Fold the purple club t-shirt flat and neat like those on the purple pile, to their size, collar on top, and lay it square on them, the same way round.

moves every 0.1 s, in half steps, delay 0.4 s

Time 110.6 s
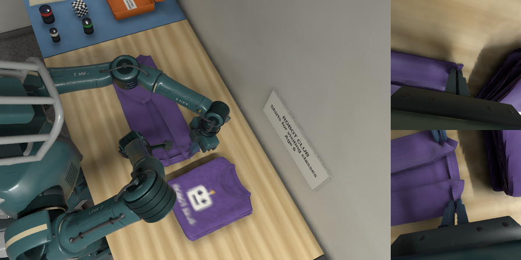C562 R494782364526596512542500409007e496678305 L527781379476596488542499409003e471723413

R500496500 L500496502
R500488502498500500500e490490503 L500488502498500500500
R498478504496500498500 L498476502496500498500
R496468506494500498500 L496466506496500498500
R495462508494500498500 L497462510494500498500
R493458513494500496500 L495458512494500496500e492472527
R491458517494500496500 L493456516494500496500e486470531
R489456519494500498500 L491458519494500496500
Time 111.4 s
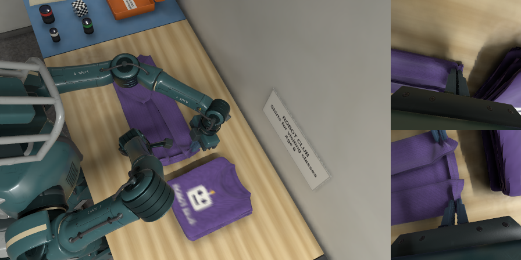C562 R494780364526596510542498409007e494676305 L527778379476596487542498409003e471721415

R489458521494500498500 L491460521492500499500
R490460525492500497500 L490458525492498499500
R488462527492500497500 L488460529494498496500
R486464529494500496500 L486462529494500496500
R486466529494500496500 L486466529494500498500
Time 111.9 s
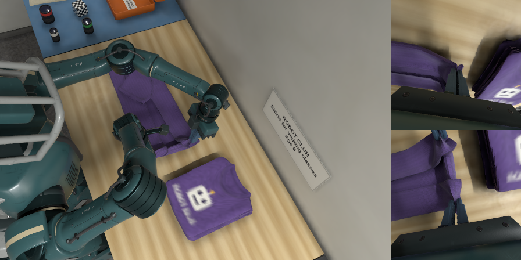C562 R492768368528596505542492409007e490672306 L525767383479596482542492409003e468715422

R488472527 L488474527496500498500
R489478523496500498500 L491478523496500498500
R493486514 L493486514
R497492510 L495492510498500500500
hold
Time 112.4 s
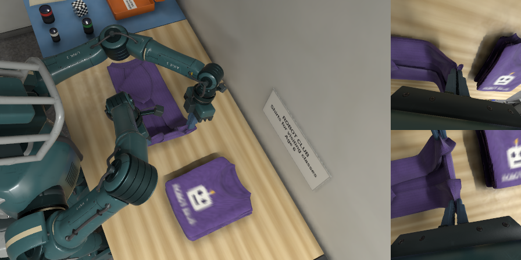C562 R488758375531595498541485410007e485670312 L522756390481595475542485410003e463710432

hold
hold
R500500500
L500500500
hold
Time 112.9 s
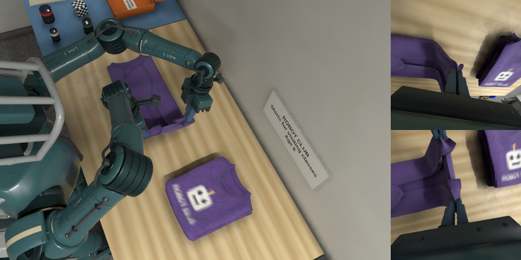C562 R487755379532595497541483410007e484670315 L520753394482595473542483411003e461709436

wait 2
B500501500
B500506500
B499513500
L500500502 B498520500
B498526500
B498531500
B498532500
B498532500
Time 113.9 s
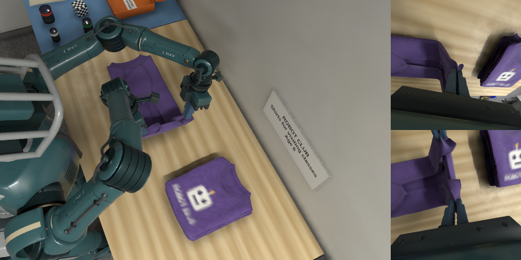C562 R485755382532595497541483410007e483670317 L519753397482595473542483411003e460709438

B498531500
B498527500
B498522500
B499514500
B500507500
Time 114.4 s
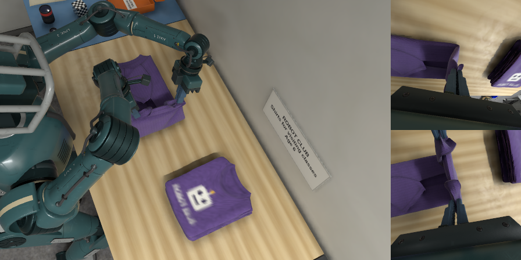C562 R478755397532595497541483410007e476670332 L512753412482595473542483411003e453709452

hold
B500500500
B499502500
B499503500
B500504500
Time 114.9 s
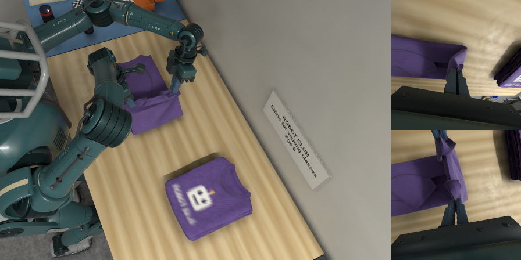C562 R475755405532595496541483411007e471670341 L508753420482595473542483411003e449709462

B500505500
B500506500
B499507500
B499507500
B500508500
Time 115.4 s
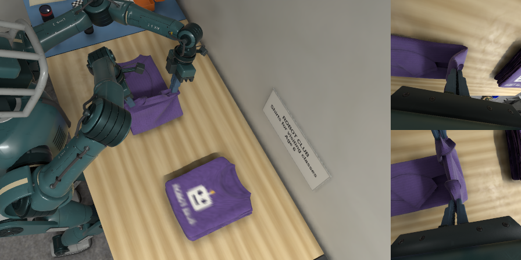C562 R474755406532595497541483410007e471670342 L508753421482595473542483411003e448709462

B500508500
B499509500
B499510500
B499510500
B500510500
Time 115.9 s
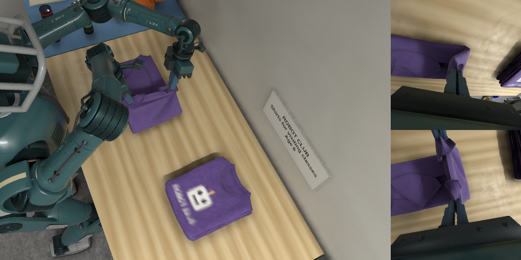C562 R473755410532595497541483410007e470670345 L506753424482595473542483411003e447709466

B499510500
B499511500
B499511501
B500511501
B500511500
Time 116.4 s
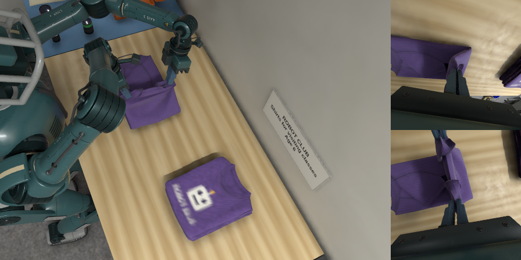C562 R470755415532595497541483410007e467670350 L504753429482595473542483411003e444709470

B499511499
B499510500
B499510500
B499510500
B499509500
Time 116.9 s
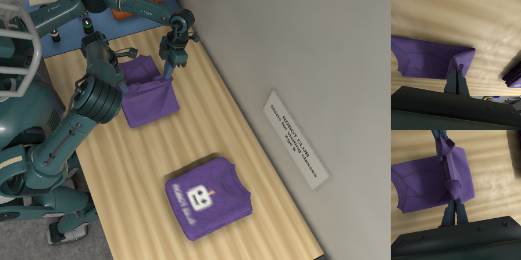C562 R468755420532595497541483411007e465670355 L501753435482595473542483411003e442709476

B500508500
B500508500
B499508500
B499507500
B500506500
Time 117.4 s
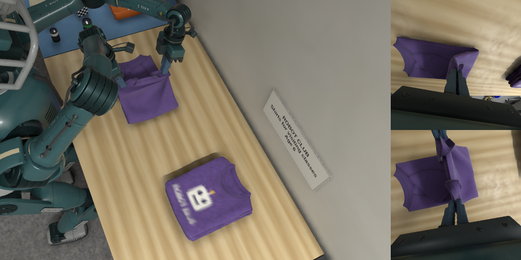C562 R465755425532595497541483411007e462670360 L499753439482595473542483411003e439709481

B500505500
B500504500
B500503500
B500502500
hold
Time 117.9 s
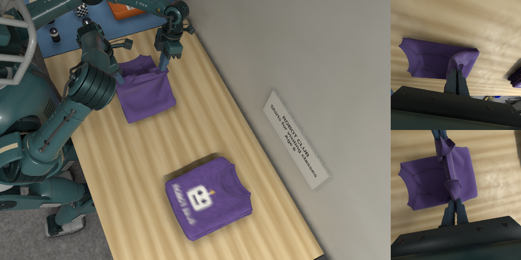C562 R464755428532595497541483411007e461670364 L497753443482595473542483411003e438709484

hold
hold
hold
hold
hold
hold
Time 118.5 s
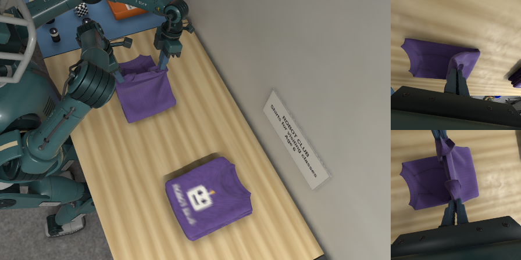C562 R464755429532595497541483411007e460670365 L497753444482595473542483411003e437709486

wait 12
Re524520496
Re546540495
Re550548495
Re546550497
Re544552499
Re534546502 L500500502
R498502504 L498502504
R495502510 L495502510
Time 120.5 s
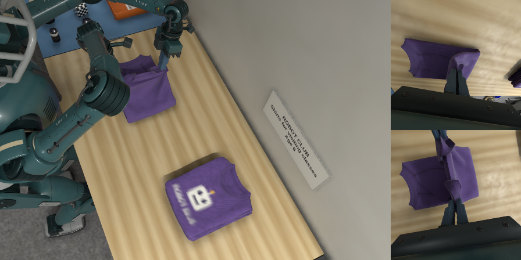C562 R464755429532595497541483410007e468676364 L497753444482595473542483411003e437709486

R489502519498500498500 L491502517498500498500
R488504525 L488504525
R484508531496498498500 L484508533496500500500
R482510537 L482510537496500500500
R481514541496500498500 L481514541496500498500
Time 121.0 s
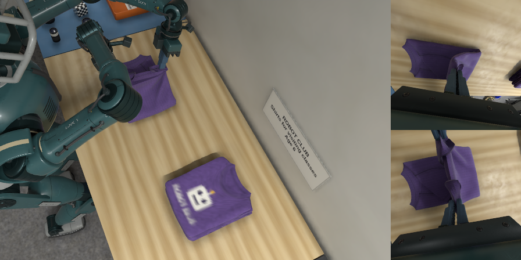C562 R463755431532595497541483410006e474685365 L496753445482595473542483411003e437709486

R481516541496500498500 L481516541496500496500
R481520541496500498500 L481520541
R482524537496500498500 L483522539496500498500
R484526533496500496500 L484526535496500498500
R486528531496500496500 L486528531496500498500
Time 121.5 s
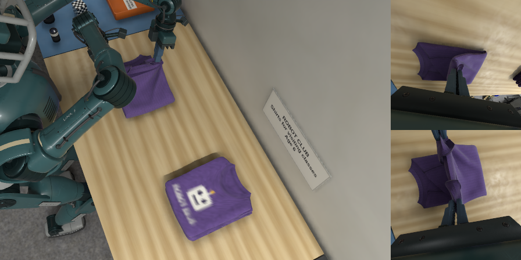C562 R458758440533594493541479411006e470687376 L492756455483594470542479412003e431711495

R486530529 L486530527496500498500
R488534525496500498500 L488534525496500498500
R489536521496500498500 L489536521496500498500
R491538519496500498500e492536527 L491538519496500498500
R495536514e509560521 L493536514496500498500
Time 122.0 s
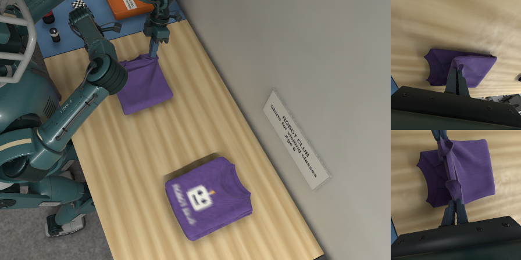C562 R454764450536593489540474412006e463692388 L487763464485593466541475412003e424716503

R495532510498498498500e523586515 L495532510496500498500
R496526506498498498500e523590511 L496526506498500498500e494506504
R498520504498500498500e514572505 L498520504
R500514502e506552506 L500512502
R500508502e502530504 L500508502498500500500
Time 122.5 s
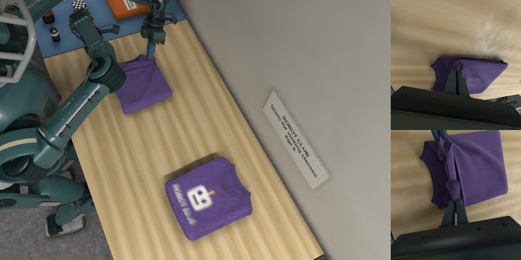C562 R452774455537592486540471413006e461702396 L485772469487592463541471414003e420721508

L500504500
hold
hold
hold
R498500502502500502503 L500500502504500500510
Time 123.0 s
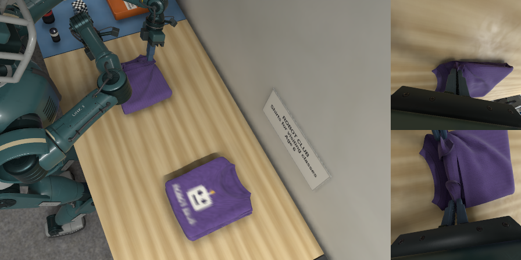C562 R451778455538591485540469414006e465719397 L485776470487591461540469414003e419722509

R498498502504500502511 L498498504506500502515
R498498502504500502500 L498496502506500502500
R498498504504500504509 L498496502504500504510
R498496504506500504500 L498498504504500504500
R498496504506500504500 L498498504506500502500
R498492504504500502500 L498492504506500502500
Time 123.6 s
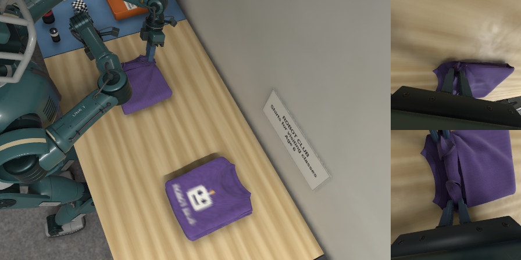C562 R451778456537592486540471413017e465719397 L484776470487592463540471413016e419722509

R498488502504500502500 L498486502504500502500
R498478502506500502500 L500478504504500504500
R500470502508500503500 L500470502508500503500
R500466500510500505500 L500466500510500505500
R502466496510500505500 L500466496510502505500
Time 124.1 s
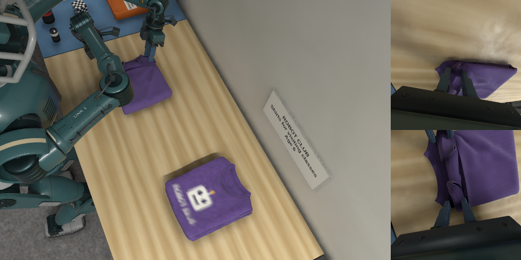C562 R451777457535593491541476412026e467719396 L484775471485593468541476412026e420721508

R504470494510500505500 L504470494510500505500
R505474490510500505496 L507474489512500505496
R507478484512500505500 L509478483512500505500
R511484479512500505494 L511482477512500505494
R511488477510500505500 L511488477510500505500
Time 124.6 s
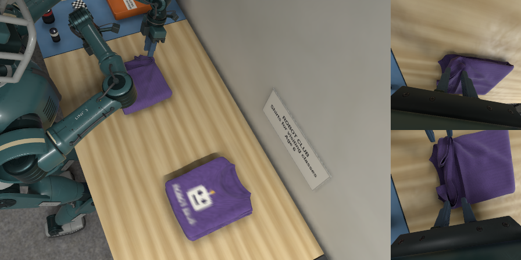C562 R451769457531595498542484410026e470715392 L484767471481595475542484410026e422716506

R511492477508500505496 L511492477508500505495
R509496481506500504500 L509496481506500504500
R507498487 L505498488504500502500
hold
R500500498500500500500 L502500500
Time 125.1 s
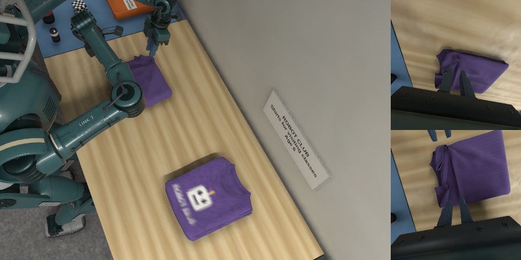C562 R453763452527596508542496409018e476714383 L486762467477596485542496409019e428712499

hold
hold
R504502498 L500500496
R508504495502500500497 L499502492502500500497
R511508491504500502500 L501508486502500502500
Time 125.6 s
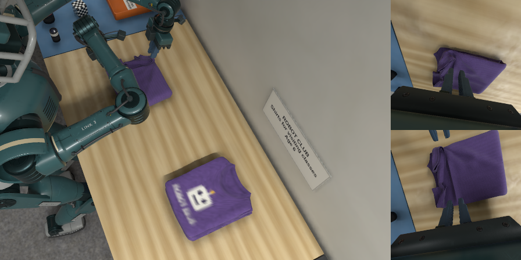C562 R454763449525596511542500409014e479714379 L487761464475596488542500409014e431711496

R513514489504500502496 L501514482504500502500
R515522487504500502500 L501522482504500504500
R513528489504500502500 L501530484504500504500
R513538491504500502500 L501538486504500504500
R512544493506500500500 L501544488504500502503
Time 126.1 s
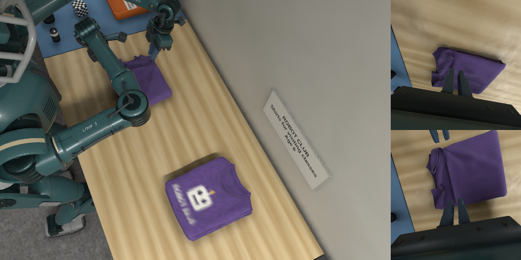C562 R455764448525596513542501409011e481715377 L488762462475596489542501409011e431711495

R506548494506500502500 L501548492504500502500
R504548496504500502500 L500548494502500504495e509514489
R502536500 L500536498502500502500e506510494
R500524502502500500508 L498524500502500500509
R498510504 L496512504
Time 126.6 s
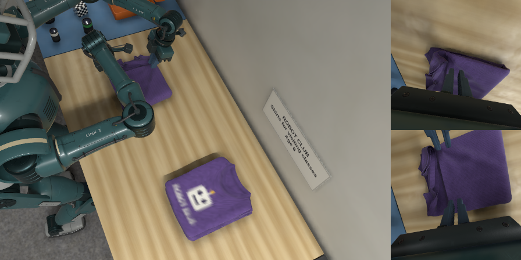C562 R459772446524596517542506410009e484720372 L488770458472596493542506410014e435715492

R496504506502500500512 L497502508500500502514
R495502510500500500500 L497500508500500500500
R497502510496500498510 L497502508496500498509
R497500510496500498500 L495502510
R497500508496500498510 L495502510496500498510
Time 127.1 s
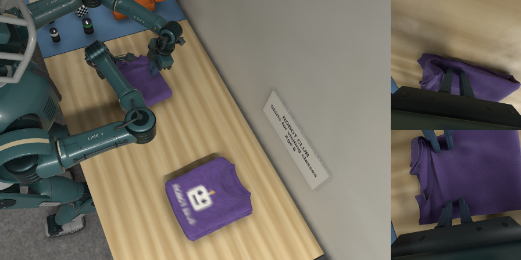C562 R459780446523595520542508410017e485725370 L488779458470595495542508410017e436718491

R497500508 L497500510
R497502510498500498510 L497500508498500498510
R495502510 L495502508
R495502510498500500510 L495502510498500500510
R497502510498500500500 L497502510498500500500
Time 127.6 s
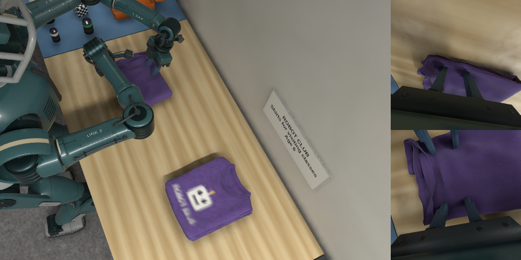C562 R458780448524595517542506410044e483725374 L487779460471595493542506410044e434718493

R497502510496500498509 L497502510498500500510
R495500508 L495502510498500498500
R495502510498500500510 L495502510498500498509
R497502510 L497502510498500500500
R497502508498500498510 L497502508498500500510
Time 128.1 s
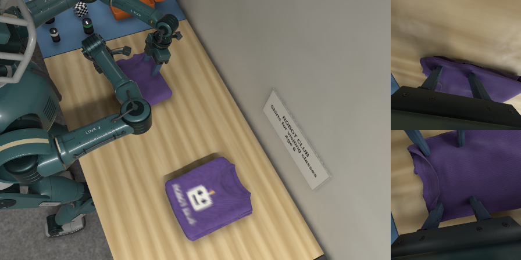C562 R457781451525596515542503409063e481725378 L485779463472596491542503410063e432718496

R497502508 L495502510
R495502510500500500510 L495500510498500500510
R497500510500500500500 L497500508
R497500510498500500510 L497502508500500500509
R495502510 L495502510500500498500
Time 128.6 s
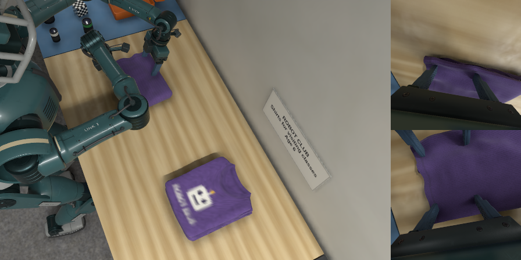C562 R456781453526596513542501409089e479724381 L484779465473596488542501409089e429719499

R495500510 L495500510
R498490506 L498490506
R500478502 L500478502
R502462496 L502462498
R501450492 L502452494
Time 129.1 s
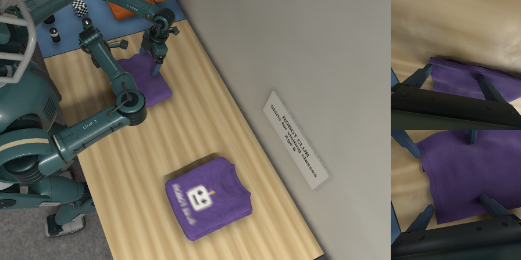C562 R455781456526596512542499409109e477724384 L483779468474596487542500409108e427719501

R503448490 L503452490
R505454486 L507456487
R509458481 L509464483
R509464479 L509470481
R509476481 L507482484
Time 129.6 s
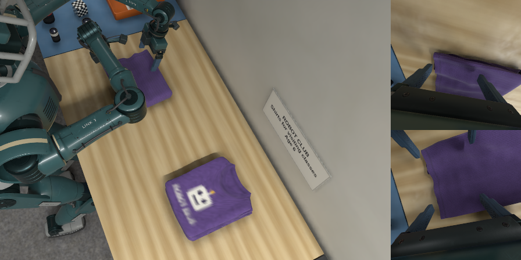C562 R455773456526596512542500409108e477720384 L483772468474596487542499409108e427716501

R507486487 L505490488
R504494494
hold
L500500500
hold
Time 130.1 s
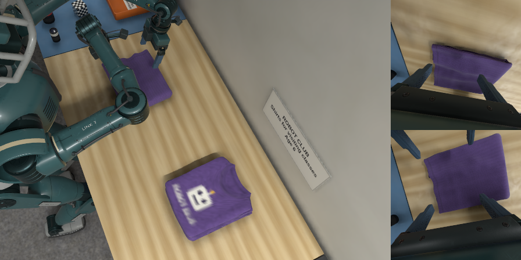C562 R456763451526596512542500409108e479715379 L485763464474596487542500409108e429712498

hold
B500496500
B500488500
R502500498 B501480500
B501474500
B501470500
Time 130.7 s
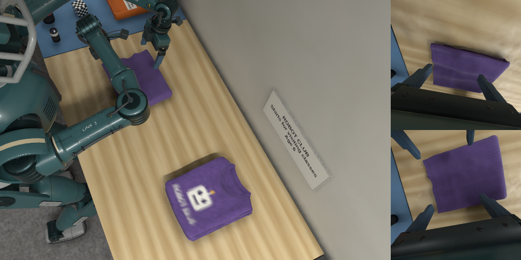C562 R457762450526596512542500409108e480715379 L485762463474596487542500409108e429712497

B501469500
B502471500
B501476500
B501482500
B500490500
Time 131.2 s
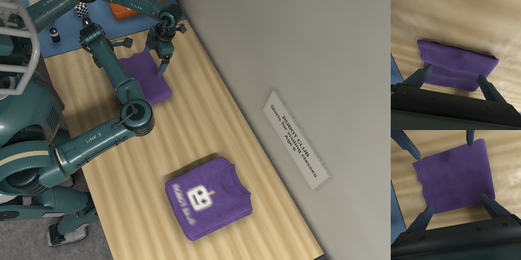C562 R461762440526596512542500409108e484715369 L489762453474596487542499409108e434712487

hold
hold
hold
hold
hold
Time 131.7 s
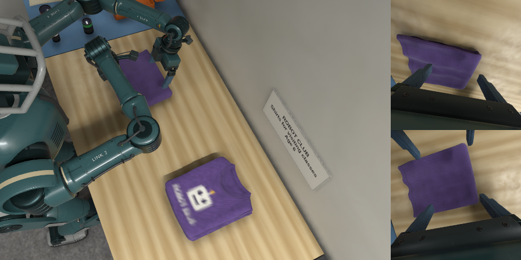C562 R466762429526596512542500409108e489715358 L494762442474596487542500409108e438712476

R502500496500500500497 L502500496500500500497
R503502490502500502488 L505500492502500502500
R509504483504500502500 L509502481504500502492
R512504475506500504486 L512502475506500504478
R514508471508500503500 L516504471508500503500
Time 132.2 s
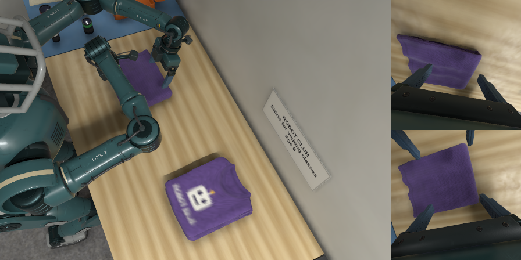C562 R466762430526596512542500409108e488715358 L494762443474596487542500409107e438712477

R516510467510500505481 L518506467510500503481
R514512469510500505500 L516508467510500503500
R512512473510500505480 L514508471510500505480
R511516477510500505500 L511512477510500505500
R511516479510500505481 L509514481510500505480
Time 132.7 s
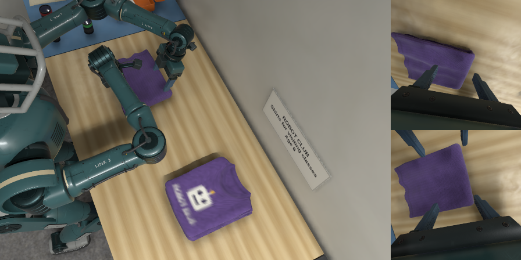C562 R469764424524596517542506410079e492717351 L497763437471596492542505410079e443711471

R507518486510500505500 L507516486510500505500
R503518490508500505491 L505518490510500503491
R502518494508500503500 L504516494510500503500
R502514498506500502500 L502514498508500503500
R500510500504500502500 L502510500
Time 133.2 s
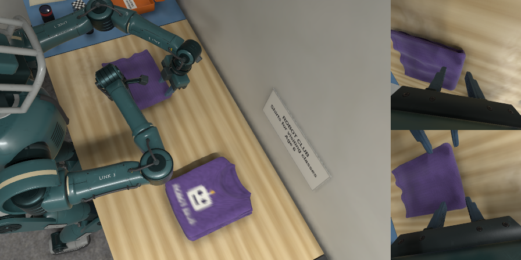C562 R472767417519594527542517411041e497722338 L500766430467594502542516411041e449712460

R500506502504500502500 L500506500502500500500
R500504500
hold
hold
hold
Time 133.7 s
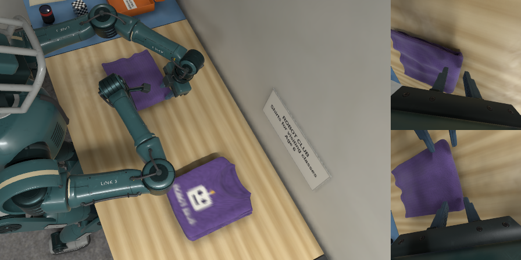C562 R472771416517593533541524412036e499726333 L501769429464593508541523412037e452714455

R500502500 L500504500
R500506500 L500506500
R500512500 L500512502
R500516500 L500516502
R500520500 L498522502
R500524500 L498524502
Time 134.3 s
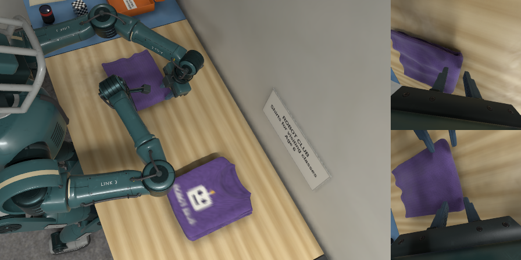C562 R472772416517593533541524412036e499727332 L501770429464593508541524412037e452714455

R500526500 L498526502
R500526498 L498526502
R502524498 L498524502
R502520500 L500520502
R500512500 L500512502
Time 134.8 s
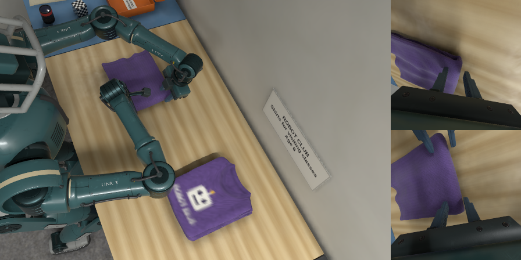C562 R472777416517593533541524412036e499730332 L501775429464593508541524412037e452717456

R500508500 L500508502
hold
hold
R498504502504500504496 L498502502504500504496
R498504504508500505492 L498502504508500505492
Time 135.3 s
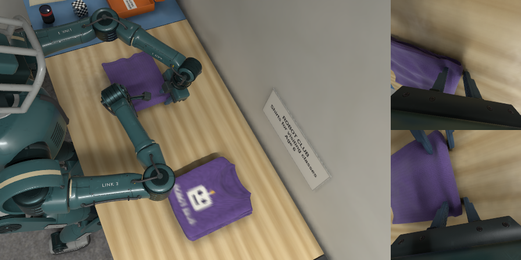C562 R472782416517593534541524412036e499733331 L500780430464593508541524412037e452720456

R498504504508500505500 L498502506510500505500
R496504506508500505496 L498500506510500503496
R497504508510500505500 L496502506510500505500
R497504508510500505495 L496500504510500505495
R497504510512500505500 L498502506510500505500
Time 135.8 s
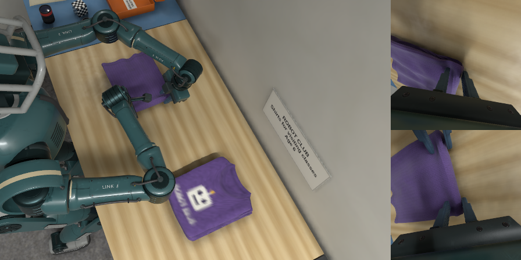C562 R472782416515592537541528413029e499734330 L500780430462592512541528413029e453720455

R497504508514500507495 L498500506512500505496
R497504508516500507500 L498502504514500507500
R498504506516500507495 L498500504514500507496
R499504508510500505500 L498500506510502505500
R498502506 L498500506
